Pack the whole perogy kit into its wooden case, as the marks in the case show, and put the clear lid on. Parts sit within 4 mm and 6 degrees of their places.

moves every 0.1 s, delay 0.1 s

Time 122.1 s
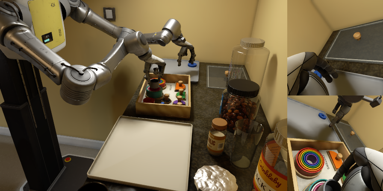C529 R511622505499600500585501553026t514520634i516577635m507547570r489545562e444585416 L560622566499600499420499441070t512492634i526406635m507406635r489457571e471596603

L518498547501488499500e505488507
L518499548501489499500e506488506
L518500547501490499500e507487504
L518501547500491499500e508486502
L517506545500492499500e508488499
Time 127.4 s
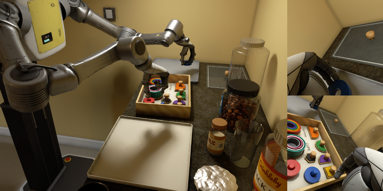C529 R510613452500600500585500553033t513516634i516585635m507547580r489543571e420569382 L560623567501600500424501434051t513483634i525415635m507415635r489455562e471596602

R499492451 L479499451499510501500e502506480
R499492450 L479499451499510501500e502506479
R498491451 L479499451500510500500e502505478
R498491451 L479499451500510500500
R498492454 L479499452499510501500t500492499
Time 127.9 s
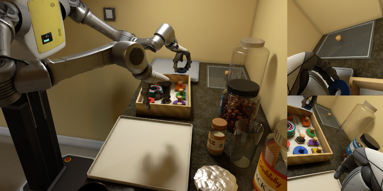C529 R509609422500600500585500553033t513516634i516585635m507547580r489543571e406558372 L547623537501600501413501451051t513483634i525415635m507415635r489455562e471601589

R499493458 L479499453499510501500t500492499
R499494467 L479499453500510500500t500492499e503501475
R499495479 L479499453500510500500t500492499e503500474
R499497491 L479499453499510500500t500493499e502500472
R499498499 L479499453499509500500t500493499e501499470
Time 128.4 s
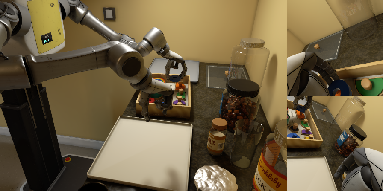C529 R508606404500600500585500553033t513516634i516585635m507547580r489543571e402554370 L537623513500600501406501467051t513483634i525415635m507415635r489455562e471602578

L479499453499508500500t500493499e500498468
L479499452499508500500t500492499e500497467
L478501452500507500500t500492499e502493468
L479502453500507500500t500492499e509484473
L482508460499506500500t500493500e512480482
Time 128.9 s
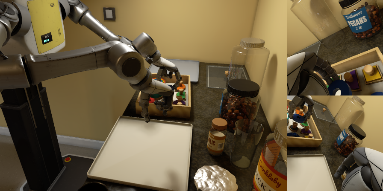C529 R508606403500600500585500553033t513517634i516585635m507547580r489543571e402554370 L525624486500600501402501482051t513483634i525415635m507415635r489455562e471601561

L486514470499504501500t500493500e510481487
R499498502 L492514484t500492499e505489492
L497511496t500492499e501498498
L499506502t500492499
Lt500493499
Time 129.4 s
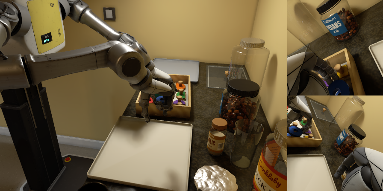C529 R508606403500600500585500553033t513516634i516585635m507547580r489543571e402554370 L519630471500600501401500488051t513483634i525415635m507415635r489455562e475594555

L499499502t500493499
Lt500492499
Lt500492499
Lt499492499
R499499502 Lt499492499
R499499504 L500500503t499492499
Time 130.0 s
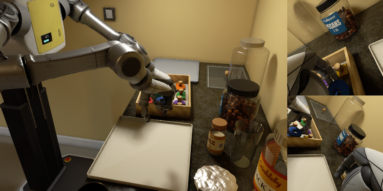C529 R508606403500600500585500553033t513516634i516585635m507547580r489543571e402554370 L519631472500600500401500488051t513483634i525415635m507415635r489455562e475594555

L500500504t499492499
Lt499492499
Lt499492499
Lt499492499
Lt499492499
L500499501t499492499
L500500502t499492499
L500501502t499492499
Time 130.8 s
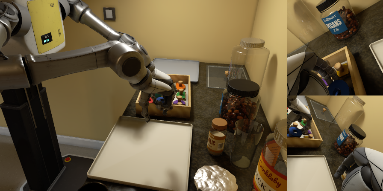C529 R508606403500600500585500553033t513516634i516585635m507547580r489543571e402554370 L519631472500600500401500488051t513483634i525415635m507415635r489455562e475594556

L499501502t499492499
L499502501t499492499
L499504501t499492499
L499506501t499492499
L499508501t499493499i500503500m500503500
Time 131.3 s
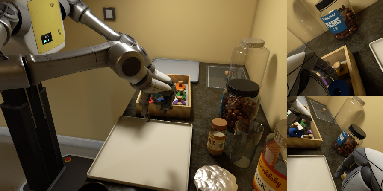C529 R508606403500600500585500553033t513516634i516585635m507547580r489543571e402554370 L519633473500600500401500488051t513483634i525415635m507415635r489455562e474595556

L499508502500500499500t500497500i500501500m500501500
L499507502t500501500i499500500m500500499
Li500499500m500500499
Lt500501500m500499500
L499499501i500499500
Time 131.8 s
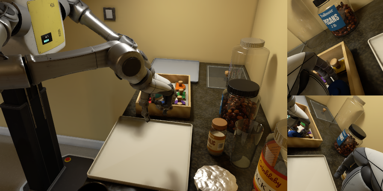C529 R508606403500600500585500553033t513516634i516585635m507547580r489543571e402554370 L519637473500600500401500488054t513484634i525415635m507414635r489455562e473597556

Lt500502500i500498500m500498500
Lt499505500i500495500m500495500r500501501
Lm500496500r500501505
Lr500501506
Lr500501506
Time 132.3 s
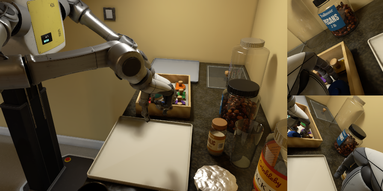C529 R508606403500600500585500553033t513516634i516585635m507547580r489543571e402554370 L519637473500600500401500488063t512489634i526409635m507409635r490456565e473597556

L499495501r500501505
L499488501
L499482502
L499478502e510485499
L499480501e512481500
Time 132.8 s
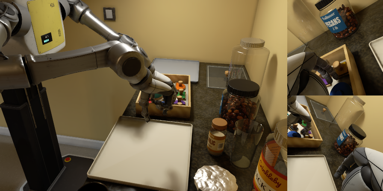C529 R508606403500600500585500553033t513517634i516585635m507547580r489543571e402554370 L519633473500600500401500488064t512490634i526409635m507409635r490457571e474596556

L499487501e510484499
L499493501
hold
hold
hold
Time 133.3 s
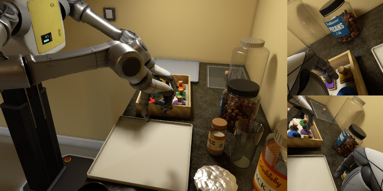C529 R508606403500600500585500553033t513516634i516585635m507547580r489543571e402554370 L519627473500600500401500488064t512490634i526409635m507409635r490457571e478590557

Lt501494501i500494500m500498501r500500501
Lt505469501i501476496m500483502r500501511
Lt510441492i502457487m499458497r497485542
Lt516421472i503450475m498439482r494436556
Lt514436466i502466478m498452480r492391522
Lt508465476i501481484m498471480
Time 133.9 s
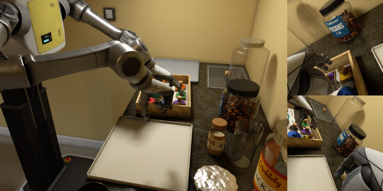C529 R508606403500600500585500553033t513516634i516585635m507547580r489543571e402554370 L519627473500600500401500488047t525420621i528358617m506354627r485419628e478590557

Lt503489491i500491491m499489490
Lt500501500i498502502m500498498
Lt498509502i491530523m499526517r501513509
Lt496525496i489566532m500584516r503561519
Lt494544485i494589521m502607476r506599490
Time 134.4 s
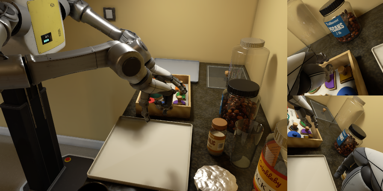C529 R508606403500600500585500553033t513517634i516585635m507547580r489543571e402554370 L519627473500600500401500488027t529403606i522365623m504355626r482359618e478590557

Lt495542483i499570504m503579452r507586455
Lt497526485i502539496m502530458r500542444
Lt500507490i501514497r500508470
Lt500503496i500503499m500501493r501500490
Lt500501496i500501500m500500495r501500497
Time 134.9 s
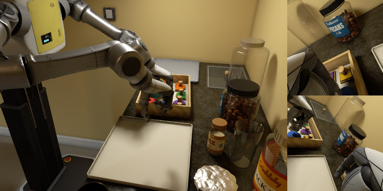C529 R508606403500600500585500553033t513517634i516585635m507547580r489543571e402554370 L519627473500600500401500488000t522451590i519447635m506453585r488456574e478590557

L496498510t500501498
L492497522t500500498i499500500
R499498502 L488498536
L485499547e498508542
L484500551
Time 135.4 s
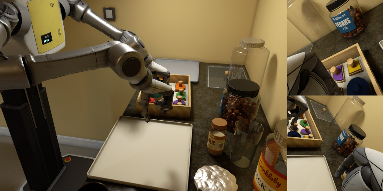C529 R508606403500600500585500553033t513516634i516585635m507547580r489543571e402554370 L516626484501600500401501488000t522452587i518448635m506453581r490456572e478592565

L484500549
L487499538
L492499526
L496501514
L498504505
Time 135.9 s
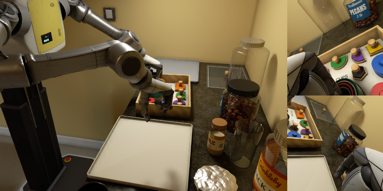C529 R508606403500600500585500553033t513517634i516585635m507547580r489543571e402554370 L510626504501600500401501488000t522452587i518448635m506453581r490456572e475596587

L499505501
L499505501
L499505502
L499505502e501499501
L499504501
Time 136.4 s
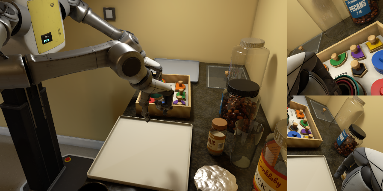C529 R508606403500600500585500553033t513516634i516585635m507547580r489543571e402554370 L510630504500600500401500488000t522452587i518448635m506453581r490456572e474597588

L499504501
L499505501
L499505501
L500503502
L501500503
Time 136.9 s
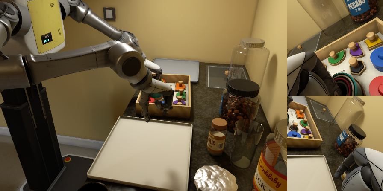C529 R508606403500600500585500553033t513516634i516585635m507547580r489543571e402554370 L510632504500600500401500488000t522452587i518448635m506453581r490456572e473598588

L503499504
L503499505
L503499505
L503499504
L503499504
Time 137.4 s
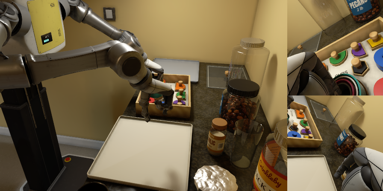C529 R508606403500600500585500553033t513517634i516585635m507547580r489543571e402554370 L512632506500600500401500488000t522452587i518448635m506453581r490456572e473598590

L503499504
L503499505
L503499505
hold
hold
